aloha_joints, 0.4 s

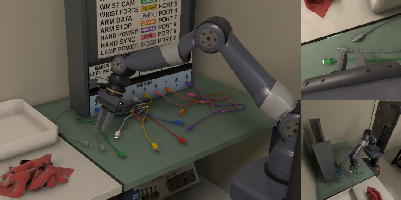R joints -26 55 56 26 59 -76, 584 357 70, 0 43 -90, 100 1 0, 24. Torso joints 437. Base. Camera -599 1120 795, 71 -58 -40, -63 -78 2
[-0.462, 0.964, 0.981, 0.461, 1.037, -1.325, 0.22, 0.437, 0.000, 0.000, 0.000]

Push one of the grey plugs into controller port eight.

[-0.438, 1.104, 0.734, 0.478, 1.367, -1.761, 0.22, 0.437, 0.000, 0.000, 0.000]
